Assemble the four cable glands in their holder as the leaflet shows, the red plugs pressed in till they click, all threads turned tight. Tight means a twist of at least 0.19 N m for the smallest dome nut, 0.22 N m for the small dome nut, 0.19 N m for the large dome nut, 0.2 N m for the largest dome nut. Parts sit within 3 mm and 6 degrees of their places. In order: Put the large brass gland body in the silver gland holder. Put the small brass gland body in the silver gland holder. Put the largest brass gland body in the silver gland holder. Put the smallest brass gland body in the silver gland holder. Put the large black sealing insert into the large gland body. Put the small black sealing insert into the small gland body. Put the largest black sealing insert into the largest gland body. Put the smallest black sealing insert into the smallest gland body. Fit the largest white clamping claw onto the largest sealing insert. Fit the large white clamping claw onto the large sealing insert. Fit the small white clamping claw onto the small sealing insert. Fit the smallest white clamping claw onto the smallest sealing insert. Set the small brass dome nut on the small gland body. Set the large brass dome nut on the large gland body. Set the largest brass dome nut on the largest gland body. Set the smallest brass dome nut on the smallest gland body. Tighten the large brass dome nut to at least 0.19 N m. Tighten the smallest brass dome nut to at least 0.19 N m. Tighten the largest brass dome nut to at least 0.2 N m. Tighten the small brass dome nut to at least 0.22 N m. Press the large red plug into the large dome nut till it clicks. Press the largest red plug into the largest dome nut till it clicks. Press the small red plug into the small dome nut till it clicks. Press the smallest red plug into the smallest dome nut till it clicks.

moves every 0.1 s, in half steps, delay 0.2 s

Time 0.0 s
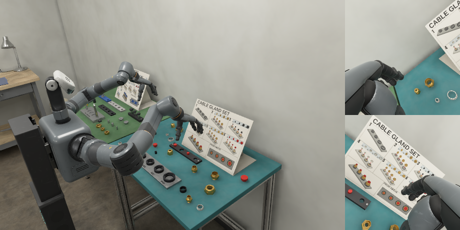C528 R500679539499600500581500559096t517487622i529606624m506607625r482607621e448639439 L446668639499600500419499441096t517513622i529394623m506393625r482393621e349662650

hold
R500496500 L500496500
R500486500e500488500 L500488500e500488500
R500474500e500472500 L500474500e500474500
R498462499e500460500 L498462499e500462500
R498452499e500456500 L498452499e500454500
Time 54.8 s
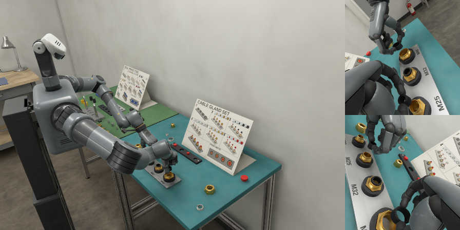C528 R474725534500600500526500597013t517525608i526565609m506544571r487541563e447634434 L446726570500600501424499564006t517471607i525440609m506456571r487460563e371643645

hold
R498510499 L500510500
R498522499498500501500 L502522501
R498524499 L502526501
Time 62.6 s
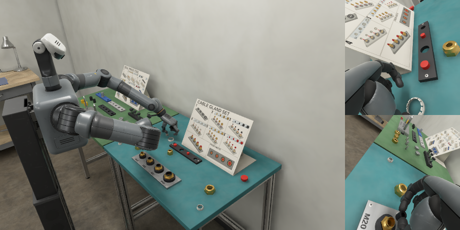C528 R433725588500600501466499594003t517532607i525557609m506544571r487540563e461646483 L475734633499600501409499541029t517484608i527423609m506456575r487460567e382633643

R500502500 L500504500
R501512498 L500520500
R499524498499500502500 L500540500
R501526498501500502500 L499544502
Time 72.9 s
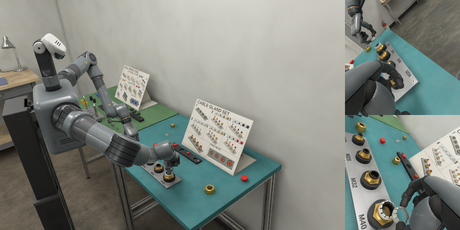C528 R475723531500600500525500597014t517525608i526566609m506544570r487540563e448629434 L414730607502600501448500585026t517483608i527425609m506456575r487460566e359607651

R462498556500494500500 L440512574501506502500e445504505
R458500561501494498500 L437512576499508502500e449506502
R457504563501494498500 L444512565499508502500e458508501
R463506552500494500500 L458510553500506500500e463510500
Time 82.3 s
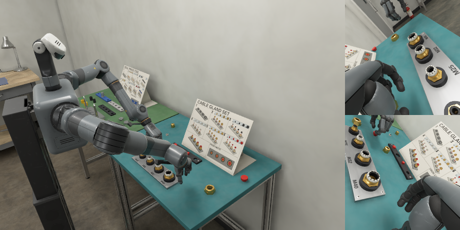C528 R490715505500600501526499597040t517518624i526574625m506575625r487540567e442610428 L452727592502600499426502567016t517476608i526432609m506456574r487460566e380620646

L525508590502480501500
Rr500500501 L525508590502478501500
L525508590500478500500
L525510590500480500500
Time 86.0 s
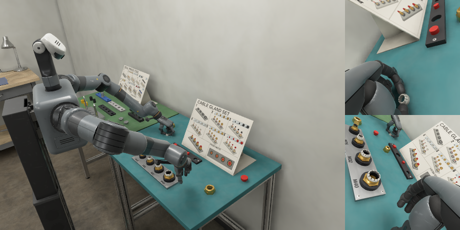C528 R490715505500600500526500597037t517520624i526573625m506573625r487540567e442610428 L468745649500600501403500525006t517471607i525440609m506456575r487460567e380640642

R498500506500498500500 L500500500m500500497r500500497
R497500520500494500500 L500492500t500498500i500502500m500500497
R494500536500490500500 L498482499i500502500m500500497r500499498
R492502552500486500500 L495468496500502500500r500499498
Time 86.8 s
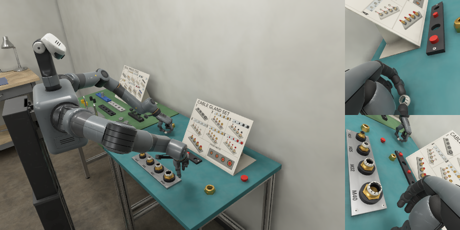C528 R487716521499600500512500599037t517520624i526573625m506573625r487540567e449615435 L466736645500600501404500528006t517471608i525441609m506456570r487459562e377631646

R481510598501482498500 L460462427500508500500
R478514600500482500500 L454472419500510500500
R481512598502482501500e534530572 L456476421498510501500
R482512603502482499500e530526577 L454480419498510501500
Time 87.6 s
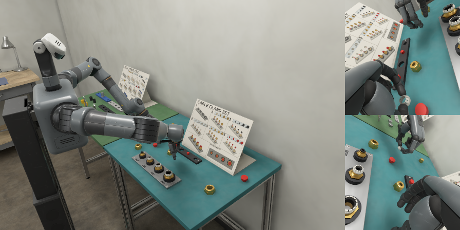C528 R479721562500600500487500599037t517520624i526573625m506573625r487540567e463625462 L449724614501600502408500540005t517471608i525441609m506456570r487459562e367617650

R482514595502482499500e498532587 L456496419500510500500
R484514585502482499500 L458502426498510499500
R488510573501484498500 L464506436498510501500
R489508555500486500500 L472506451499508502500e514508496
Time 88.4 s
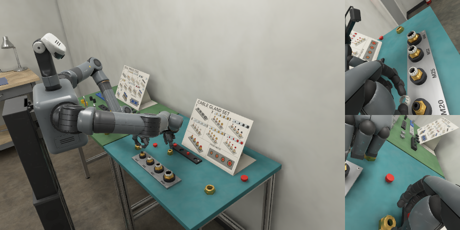C528 R473726594500600500464500593037t517520624i526573625m506573625r487540567e462639495 L434725587500600501414499550005t517471608i525441609m506456570r487459562e369617650

hold
R500522500 L501514502498500499500
R500542500 L501528502497500497500
R498544499500502500500 L499530502
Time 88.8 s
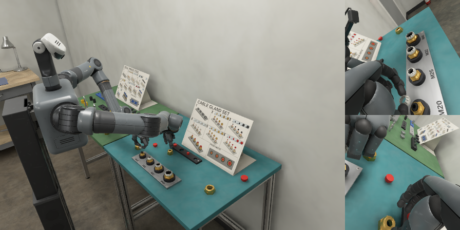C528 R473727594500600500465500593037t517520624i526573625m506573625r487540567e462640495 L434726587500600500414500550005t517471608i525441609m506456570r487459562e369618650

R498534499 L499526502497500497500
R496526499 L500520500
R501518498 L500514500
R501508498 L501508498
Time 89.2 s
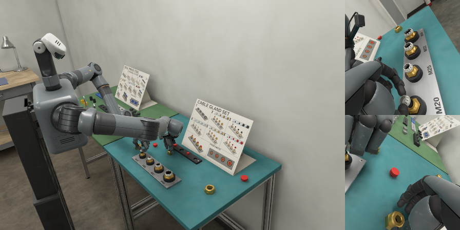C528 R472735594500600500465500594037t517520624i526573625m506573625r487540567e460644497 L434731587502600498414502550005t517471608i525441609m506456570r487459562e367625650

R500504500 L500508500
R500502500
hold
hold
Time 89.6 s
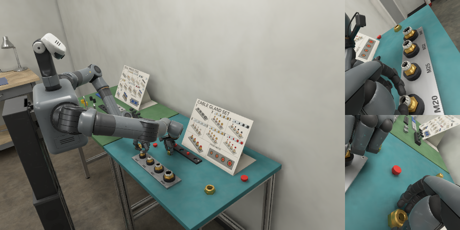C528 R472737593500600500465500594037t517520624i526573625m506573625r487540567e459646497 L434733587502600498414502550005t517471608i525441609m506456570r487459562e366627650

Rt500505500i499495500m500495500 Lt500498499i500501499
Lt500501500i500501500
Rt500505500i499494500m500495500 Li500499500
Rt500504500i499494500m500495500 Lt500502500i500498500
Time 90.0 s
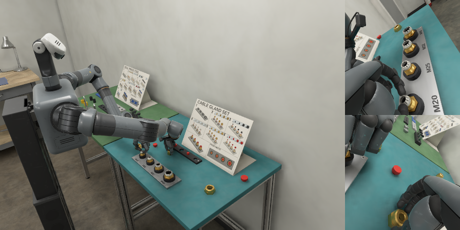C528 R472737593500600500465500594032t517522624i526570625m506571625r487540567e459646497 L434733587502600498414503550006t517471608i525441609m506456570r487459562e366628650

Rt500499500i500499500m500495500 Lt500502500i500497500
Rt500503499i500498499m500499499 Lt500503500i500496500
Rt501510497i500495498m500498498r500500498 Lt500502500i500495500m500500502r500500502
Rt501516496i499493498m500496498r500500497 Lt501500500m500500503r500501503
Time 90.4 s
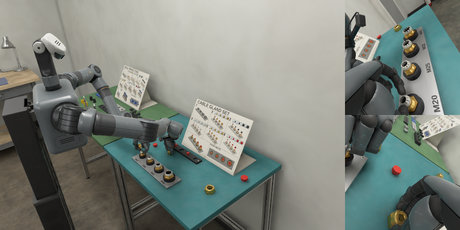C528 R472737594500600500465500594027t517523624i525567625m506566625r487540567e459646497 L434733587502600498414503550010t517474608i525438609m506456570r487459562e366628650

R500496500t501514497m500495498r500500497 L500492500t500499500m500500504r500501503
R500490500m500494498r500500497 L500480500r500500502
R500480500i499493498r500500497e509482496 L500472500t500499500
R500468500t502513497r500500497e512474493 L499470498r500500501
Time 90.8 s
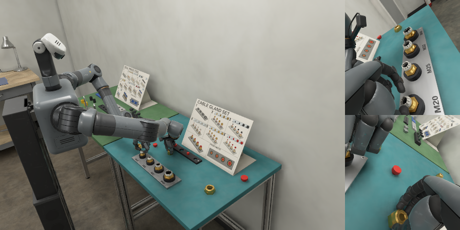C528 R472736593500600500465500594024t516526623i525566625m506567624r487540564e459646497 L434732587502600498414503550012t517474608i526435609m506456574r487460565e366627650

R500462500i499492498r500500497e511474491 L499470498
R498460499t502514497m500493498r500500497 L500470500
R498470499 L500476500
Rr500501498
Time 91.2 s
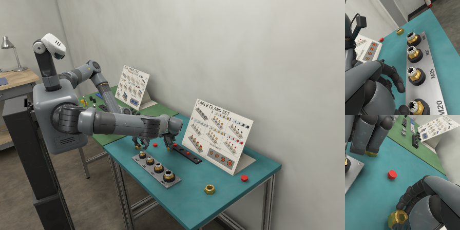C528 R472729593500600500465500594024t516526623i525566625m506567624r487540560e462640495 L434725587502600498414503550011t517473608i526434609m506456575r487460566e366620651

hold
L500500500
Rr500501499
Lt500501501i500499502m500500501
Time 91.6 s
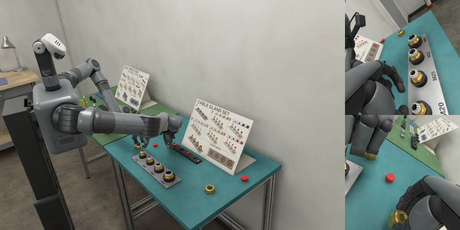C528 R472727594500600500465500594024t516526623i525566625m506567624r487541558e462639495 L434723587502600498414503550011t517473608i526434609m506456575r487460566e366618651

Lt500507508i501490510m500499512
Lt499519515i502476515m500486533
Lt500531513i503468511m500456545
Lt500531505i502474503m500443534
Lm500458514
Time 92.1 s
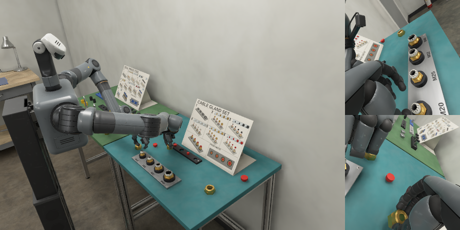C528 R472727593500600500465500594024t516526623i525566625m506567624r487542557e462639495 L434723587502600498414503550038t516486620i527415624m506450601r487460566e366618651

Lt500509498i501494498m500477501
Li500497499m500490499
hold
R497498497 L499500504t500490502i499508501m500505500
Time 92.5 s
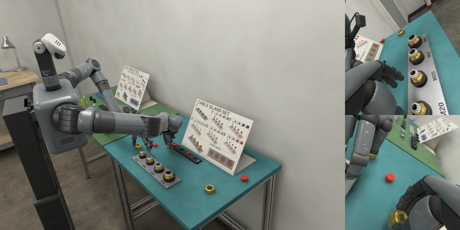C528 R472727593500600500465500594024t516526623i525566625m506567624r487542557e462639495 L434723587502600498414503550096t517512622i529395624m506396625r487460566e366618651

R487492488500502500500 L493500517502496501500t500484502i499515502m500512501
R475486478 L488500530502490501500t500483501i499515501m500513500
R461480468500504500500 L483502539500488500500t500488500i499512500m500512500
R453478462500504500500e513460460 L479504544500486500500t500489500i499511500m500512500
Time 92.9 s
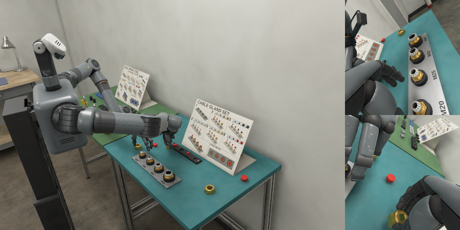C528 R471726592500600500466500594024t516526623i525566625m506567624r487542557e463638493 L433723589502600499413502549086t517504624i528403625m506400625r487460566e365618651

R449476459500504500500e511456460 L478506548501484502500t500491500i499511500m500512500
R448478456500504500500t503514496r500501499 L480506548501484502500t500493500i500504500m500511500
R448482456499504502500 L483506547502486501500i500505500m500505500
R447482458499504502500 L483508545502486501500t500502500i500501500m500501500
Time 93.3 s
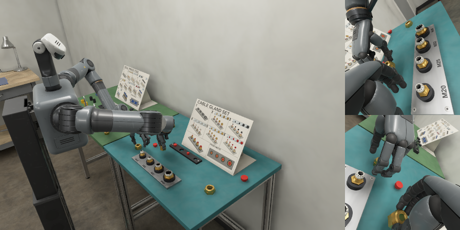C528 R462722585501600500469500595024t516526623i525566625m506567624r487542557e465630484 L429724598501600499408501540054t517488624i527419625m506416625r487460566e356618653

R447484458500506500500 L481508545501486502500t500497500i500504500m500502500e473494501
R451488461 L482508543501486502500t500498500i500501500e472492503
R459494468499504502500 L485506539500488500500t500495499i500503499m500503499e471500500
R474496476 L487506532500490500500t500499500i500500499m500501500e477500500
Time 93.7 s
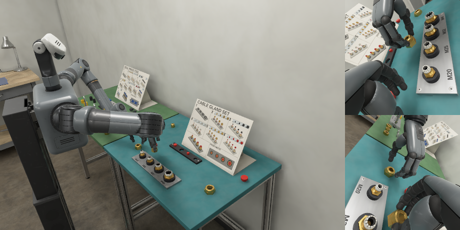C528 R451718575501600500472500596023t518526623i525566625m506567624r486543556e465628473 L425726608500600500405500530047t517486624i526422625m506421625r487460566e349617653

R487500488 L493504519i500499500
hold
hold
hold
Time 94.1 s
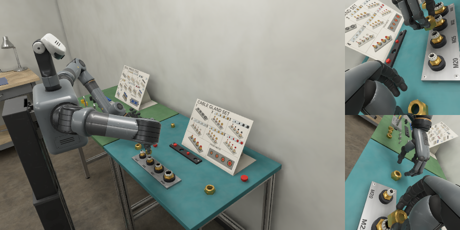C528 R444717570500600500474500597023t518526623i525566625m506567624r486543556e464630467 L422727615500600501403500523043t517483623i526424624m506424625r487460566e344617653

R499512498502500499500 L501520498
R499526498504500499500 L499540498
R501528498504500499500 L498544499
R502524499 L500536500500498500500
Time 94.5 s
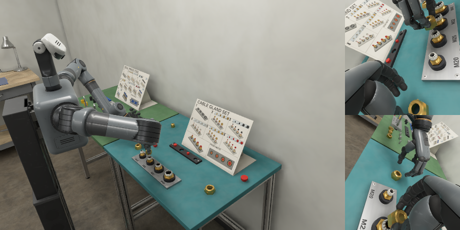C528 R444719570500600501474499597023t518526623i525566625m506566624r486543556e463633466 L423730615499600501403499523043t517483624i526423625m506424625r487460566e345621653

R501520498502500499500 L500526500
R499518498 L500518500
R501516498 L498510499
R500514500t501514496 L500504500
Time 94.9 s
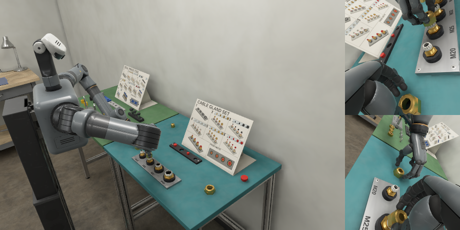C528 R444724570501600503474497597023t518526623i525566625m506566624r486543556e462637466 L423737615499600501402499522043t517483624i526423625m506424625r487460566e345626653

R500512500
R500512500
hold
hold
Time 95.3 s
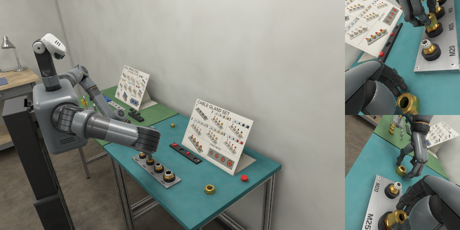C528 R445727570501600503474497597023t517527623i525566625m506567624r486543556e462639466 L423738615499600501402499522043t517483624i526423625m506424625r487460566e346627653

Rt501511497i500494498m500495498 Lt500497500i500503500m500503500
R500504500t500504499i500498499m500498499 Lt500495500i500505500m500505500
Rt500499500i500501500m500501500 Lt500495500i500505500m500505500
Rt500499500i500502500m500502500 Lt500501500i500505500m500505500
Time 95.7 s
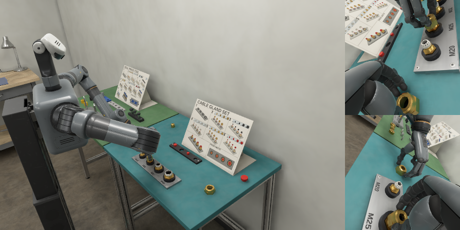C528 R444727570501600504474497597024t517526623i525566624m506566624r486543556e462639466 L423738615499600501402499522040t517481624i526425625m506425625r487460566e346627653

Rt500499500i500502500m500502500 Lt500502500i500505500m500502500
Rt500498500i500503500m500503500 Lt500499500i500501500
Rt500495500i501507500m500506500r500499502 Lt501491499i500502499m500503499r500500499
Rt500489500i501512500m500511500r500499505 Lr500500497
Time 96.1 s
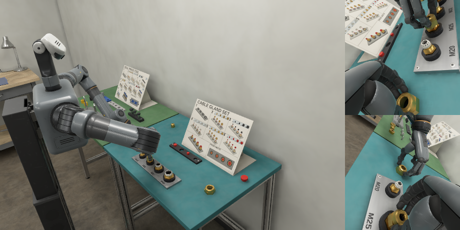C528 R444728570501600503474497597028t517524623i525568624m506568624r486543556e462639466 L423738615499600501402499522035t517481624i526430625m506430625r487460566e346627653

Rm500510500r500499505 Lt501490498i500504499m500504498
Rt500494500r500499505 Lt500490498i500505499m500505498r500500497
Rr500499505 Lt500490498i500506499m500505499r500500497
Rr500499505 Lt500489498r500500497
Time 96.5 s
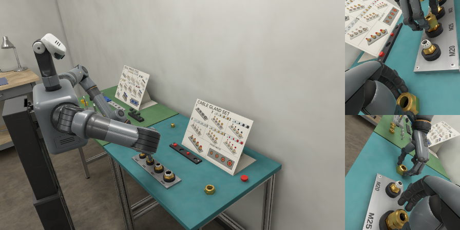C528 R444728570501600503474497597050t517514623i527580624m506580624r487542561e462639466 L423738615500600501402499522032t517478623i526430624m506431624r487460564e345627653

R500496500r500499503
R500484500500502500500 L498494499t501487498i499507499m500506499r500499498
R503470497500504500500 L501486498t502485497i499508498m500507498r500499498
R519466485499508502500 L504472495500504500500t502484496i499509498m500508497r500499498
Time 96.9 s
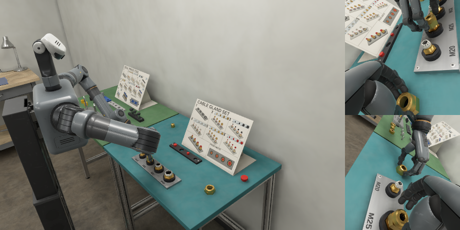C528 R444728570501600503474497597052t517513623i527581624m506581624r487540566e462639466 L423738615500600501402499522031t516478623i526430624m506431624r487460561e345627653

R535468470499510502500 L508458488500508500500
R557478454500510500500 L517452469500510500500t501486497i499508498m500507498r500499498
R571486441500508500500e494474476 L526452451500512500500t501485497e544458500
R581492433498508501500e498434470 L532458438500514500500t502484496i499509498r500499499
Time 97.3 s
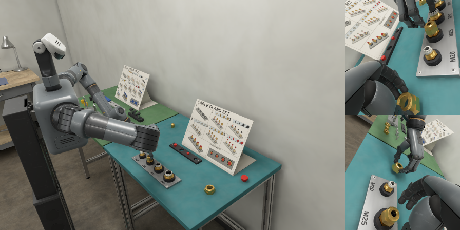C528 R448721567501600503479497598052t517513623i527581624m506581624r487540566e462634461 L423732614500600500403499525031t517478623i526430624m506431624r487459558e346622653

R583498432499510502500e500428484 L537464436500514500500m500508497
R585500434500510500500 L537472434499514502500
R583502432498510499500 L538476432500514500500
R583502432498510499500 L536480429500514500500
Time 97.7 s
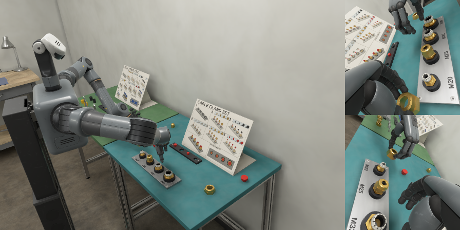C528 R465719553500600503486497599052t517513623i527581624m506581624r487540566e461622454 L430723602500600500406500534030t517478623i526430624m506431624r486457557e356615653

R581504433498508501500 L536482429500514500500
R580506431498508501500 L538484430500514500500
R582508430498510501500 L541486428500514500500
R582508431498510501500 L539490428500514500500e573490462
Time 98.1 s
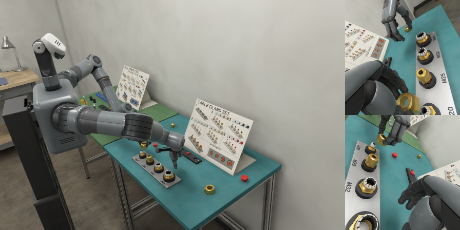C528 R485720537500600502494498600052t517513623i527581624m506581624r487540566e458618448 L439718585499600501411499545030t517478623i526430624m506431624r486457557e376612647

R583510434498508499500 L539492428500514500500e573492456
R580512435498508499500 L538494430500514500500e564494458
R578512437500510500500 L538496430498512499500e561500453
R571512441500510500500 L538500432499512498500
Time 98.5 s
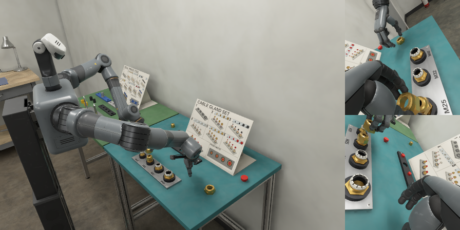C528 R501722524500600501500499600052t517513623i527581624m506581624r487540566e456622445 L447717571499600501415499553030t517478623i526430624m506431624r486457557e388611640

R560512448498510499500 L535502435501514498500
R544508462498508499500 L527504449500512500500
R532506476498506499500 L520502464500508500500
R513504489 L509500484
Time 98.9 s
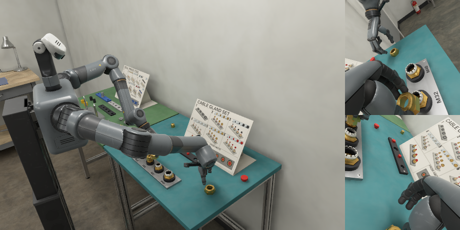C528 R517725511500600501507499600052t517513623i527581624m506581624r487540566e456628446 L455717557499600501421499561030t517478623i526430624m506431624r486457557e400611630

L501500496498502499500
hold
R500498500
hold
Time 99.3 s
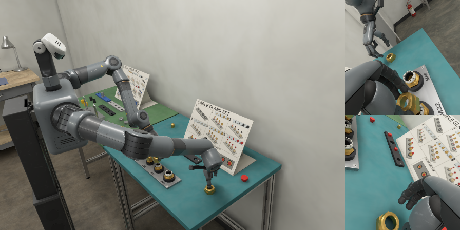C528 R521726507500600500510500600052t517513623i527581624m506581624r487540566e457630447 L458718552499600501424499565030t517478623i526430624m506431624r486457557e404611626

R500504500 L500502500501500498500
R499522502 L499512502501500496500
R501540502500498500500e508524523 L501524504500500494500
R501544504500496500500 L501526504500500494500
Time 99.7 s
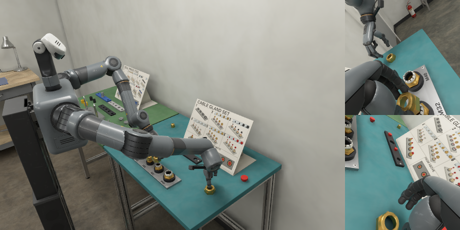C528 R521726507500600500510500600052t517513623i527581624m506581624r487540566e457631448 L458718552500600501424500565030t517478623i526430624m506431624r486457557e403613627

R501538504 L501524504500500494500
R500528500500498500500 L501520502
R501516498 L500518500
R499510498 L499514498
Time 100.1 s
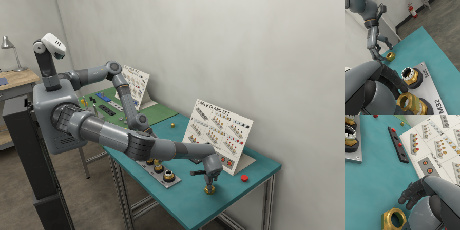C528 R521735508500600500508500600052t517513623i527581624m506581624r487540566e458637452 L458724553504600501424503565030t517478623i526430624m506431624r486457557e402621629

L498514499
L500512500
R501500502 L500510500
L500506500
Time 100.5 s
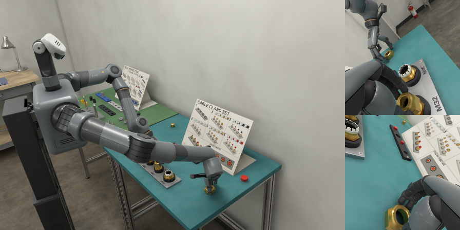C528 R521737508500600500507500600052t517513623i527581624m506581624r487540566e458638453 L458727552505600501424503565030t517478623i526430624m506431624r486457557e401625629

hold
Lt500484497m500507498
hold
Rt500503500i500497500m500498500 Lt500488498i500507499m500506499
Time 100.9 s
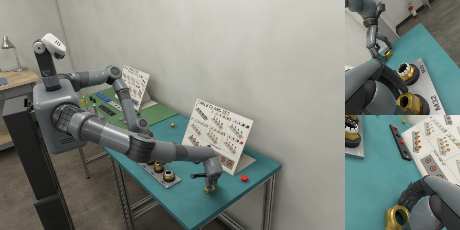C528 R521737508500600500507500600052t517513623i527581624m506581624r487540566e458638453 L458728552505600500424503565030t517478623i526430624m506431624r486457557e401626628

Rt500505500i500495500m500496500 Lt501496499i500502499m500502499
Rt500505500m500496500 Lt501500500i500499500m500499500
Rt500505500i500496500m500496500 Lt501501500i500499500
Ri500496500m500496500 Lt500501500i500498500m500498500
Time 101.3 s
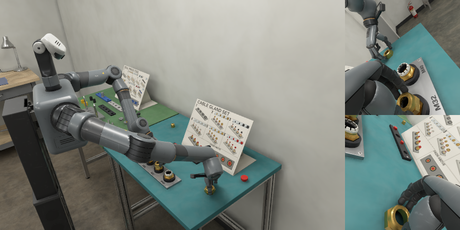C528 R521737508500600500507500600047t517515623i526578624m506579624r487540566e458638453 L458728552505600501424503565031t516478623i526430625m506431625r486457557e401626628

Rt500498500i500501500m500496500 Lt500502500i500498500m500498500
Rt500503500i500499500m500499500 Lt500503500i500496500m500496500
Rt501510499i500497500m500498500r500500498 Li500497500m500497500
Rt501509499m500499500r500500497 Lt500501500m500497500r500502504
Rt500509499i500496500m500497500r500500497 Lr500502506
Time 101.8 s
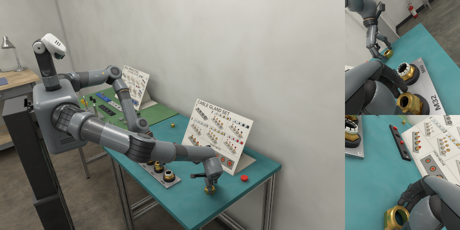C528 R522737508500600500507500600042t517517623i526575624m506575624r487540566e458638453 L458728552505600501424503565039t517482624i526426625m506427625r486457557e401626629

R500500500t500509499i500494499m500495499r500500497 L500498500500498500500r500502507
R500494500t501510499m500494499r500500497 L499486502500490500500m500499500r500501505
R498486499t501512498i499493499m500494498 L501472504500480500500r500500504
R495470503t501513498m500493498r500501498 L502468523499472502500e493474510
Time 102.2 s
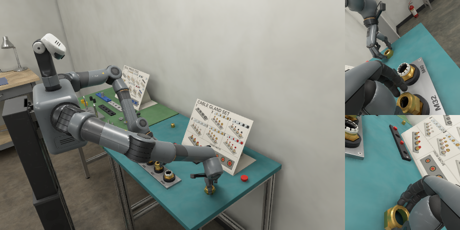C528 R521737508500600500507500600040t517519623i526575625m506575625r487540562e458638453 L458728552505600501423503564041t517482624i526425625m506425625r487460564e401626629

R490458506500502500500t501515497i499492499r500501498 L505472549498466501500e481474522
R478452512 L511480574498464499500
R465452519500502500500t502517497m500492498r500501498 L512488591500464500500
R456458523500502500500 L512494597499462502500
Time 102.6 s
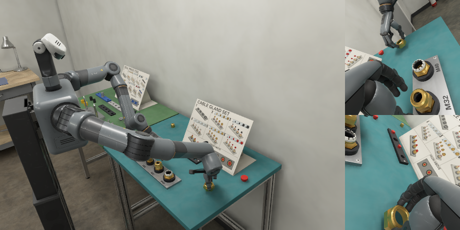C528 R520730509500600500508500600039t516519623i526574625m506574624r487541559e457634450 L460722560504600501411503545042t517482624i526425625m506424625r487460566e399621631

R452466524500504500500e493454479 L515496596498462501500
R451474526i499491498r500501499 L515498594500464500500
R449476527502502501500 L515500596500464500500e471492521
R447480527502502501500 L515502594500462500500e477494516
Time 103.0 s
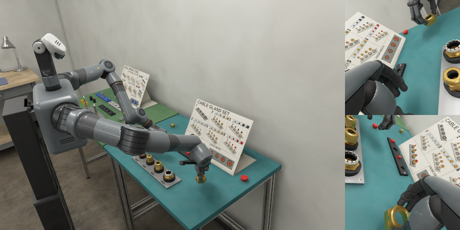C528 R509721515500600500511500599039t517519624i526574625m506574624r487542558e455621443 L463720583503600501401503515042t517482624i526425625m506424625r487460567e389619640

R446482529500504500500 L517500596500462500500e477494514
R446484529 L515502596499464502500e480496513
R446486529499502502500 L515502596499464502500e483498510
R446492529499502502500 L515504594500462500500e490498507
